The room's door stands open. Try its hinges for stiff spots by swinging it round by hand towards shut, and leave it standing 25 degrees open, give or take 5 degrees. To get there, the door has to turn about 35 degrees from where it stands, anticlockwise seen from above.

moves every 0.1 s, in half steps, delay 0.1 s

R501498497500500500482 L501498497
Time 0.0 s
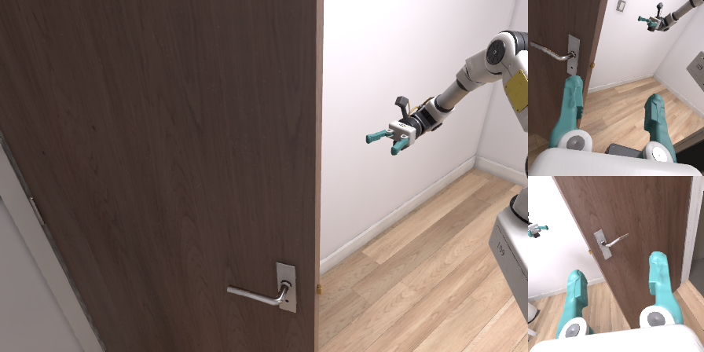C533 R567636484418507443443503582072e628573464 L531640333502512599600494499072e569566291

R501500491501500497500
R499504479504498494500
R491514454508496486500
R483526425512494476500
R478532406519492470500 L503500497
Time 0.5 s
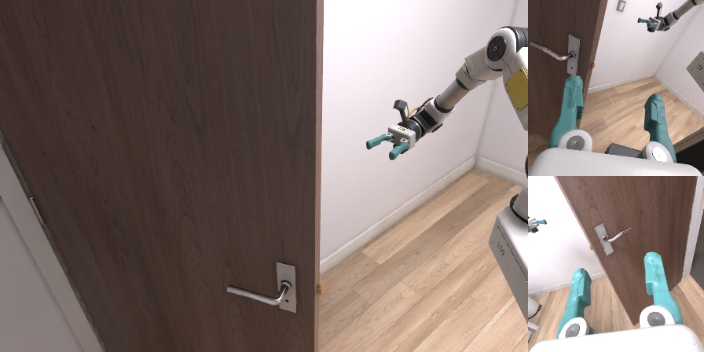C533 R565638478420514442442504581054e626570462 L531640333502512599600494499072e569566291

R476532396522492466500
R477532393522494468500
R479530392522496468500
R479528392522496468500
R477526393522498468500 L502498499
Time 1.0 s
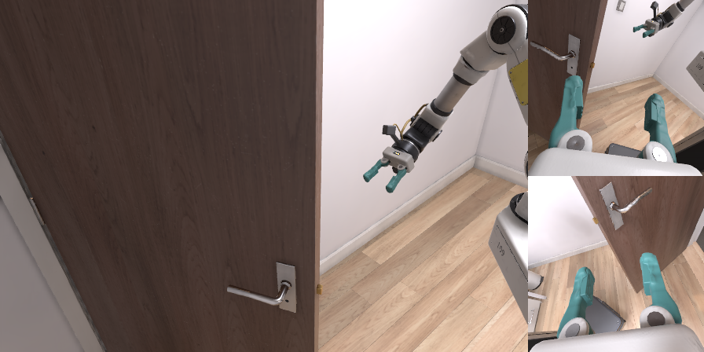C533 R558647452431546444439506579054e619556450 L531640333502512599600494499072e569566291

R476526396523500470500
R476524396524502472500e481466439
R476520396524504472500e483470438
R476518396524506474500
R474516396525508476500
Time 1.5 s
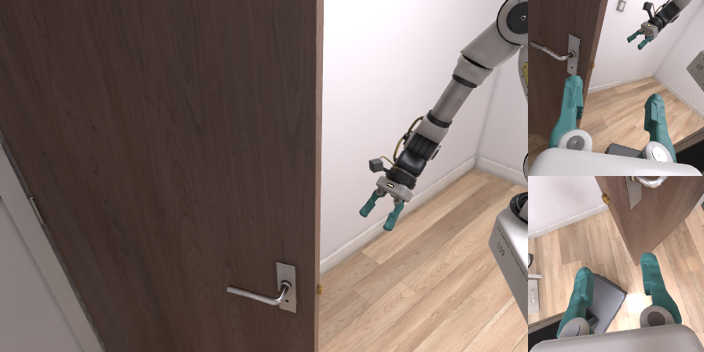C533 R551653425445572457442505581054e613547434 L531640333502512599600494499072e569566291

R471514398526510478500
R470510407525512480500
R473506422522514485500
R474506431521514488500
R475504439519514489500
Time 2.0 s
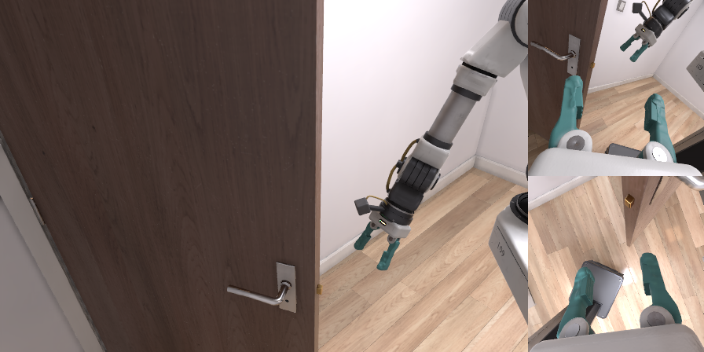C533 R544657401456587479451497587054e606543421 L531640333502512599600494499072e569566291

R472500442518514491500
R469498445517516494500
R465498445518518496500
R453498443519522495500
R443498444523528498500e466530425
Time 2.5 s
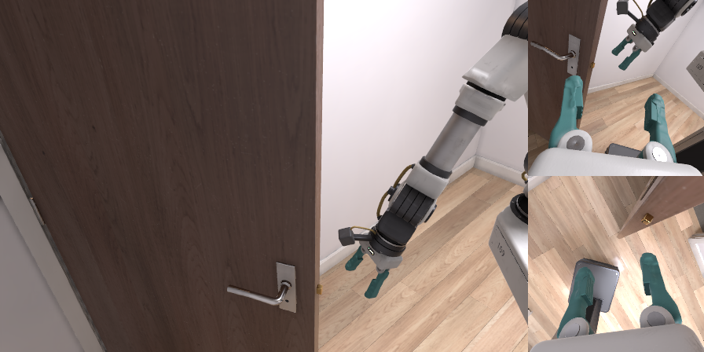C533 R535658387461592499463486592054e599544401 L531640333502512599600494499072e569566291

R436498453523532500500e463536428
R431498464521532505500
R428498478518534508500
R424500492514534510500
R420502504513536512500
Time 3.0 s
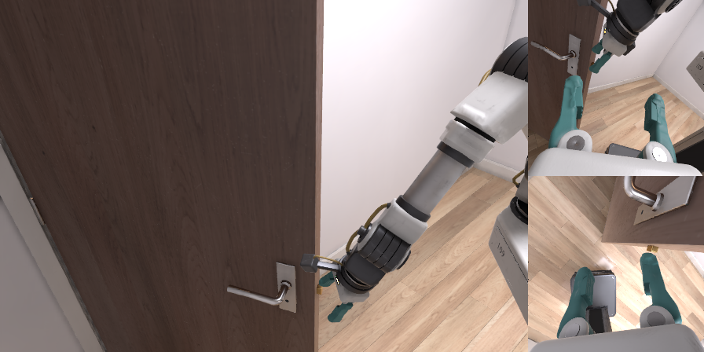C533 R518658377464590526490469595054e590554385 L531640332502512599600494499072e569566291

R416504516511536513500
R415506523510534515500
R414508534506532517500
R418508539504530516500
R434506535503526514500
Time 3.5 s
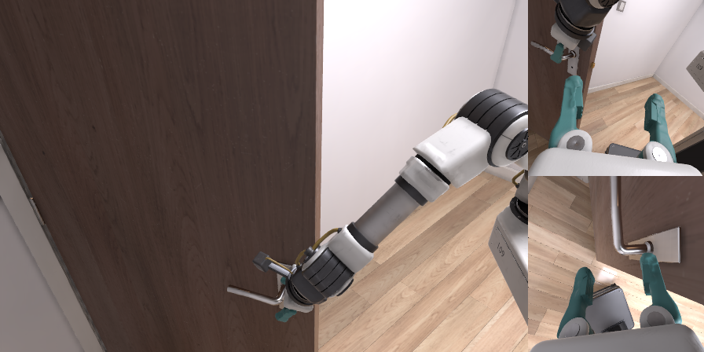C533 R497659381465583544522462590054e578569379 L531640333502512599600494499072e569566291

R457504527502516510500
R480502516500508506500
hold
R500498504
hold
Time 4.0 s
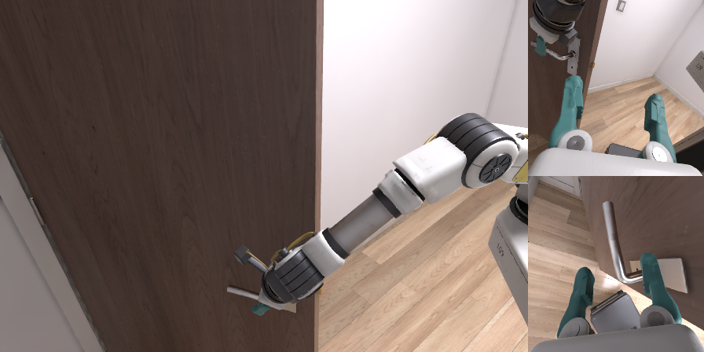C533 R489660386466581549534462586054e572579380 L531640333502512599600494499072e570566291

R501500504
hold
R501500504
R496512508
R489528517
